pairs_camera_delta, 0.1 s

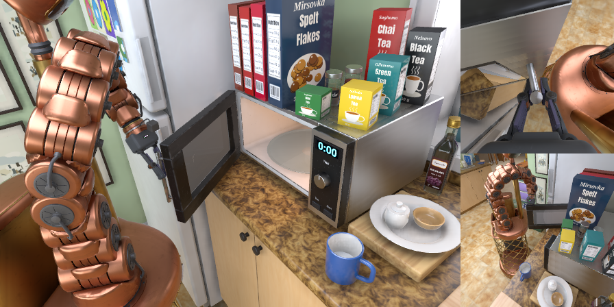R -191 53 885, 52 85 11, -60 45 -65, 11. Camera 657, -9 -85 -52

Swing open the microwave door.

position x=-44 y=-12 z=+30 rotation rx=+2.2 ry=+5.7 rz=+4.9 grip=-11
